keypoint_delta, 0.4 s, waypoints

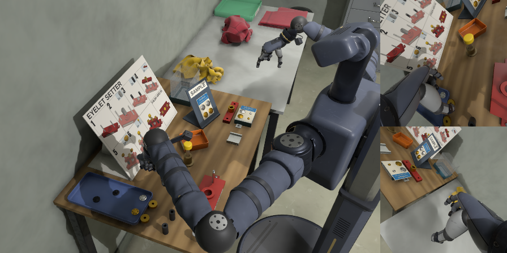R 365 876 1407, 0 100 0, -100 0 0, 58, tips 15 -3 124, 15 96 125, 6 44 74, -10 41 66, -21 39 59. L -102 897 761, 10 97 -21, 40 -23 -89, 49, tips 15 -3 124, 15 -91 125, 6 -44 74, -10 -40 66, -21 -39 60. Base. Camera 1004, 0 67 75, 100 0 0

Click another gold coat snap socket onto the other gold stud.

R501500500495500501504501501m500500500r500500500l499500499 L458521415503496495505500485t500500500m500500500r500500500l500499499 B500500500
